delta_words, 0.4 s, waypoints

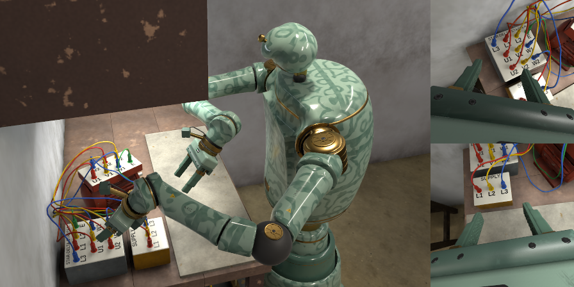R -100 809 1001, -61 76 -23, -34 1 94, 70. L -275 799 802, -61 76 23, 34 -1 94, 69. Base. Camera 1020, 0 56 83, 100 0 0

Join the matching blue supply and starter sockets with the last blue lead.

R right 4 up 3 away 2 tipaway 0 L right 4 up 3 away 1 tipaway 0 B500500500
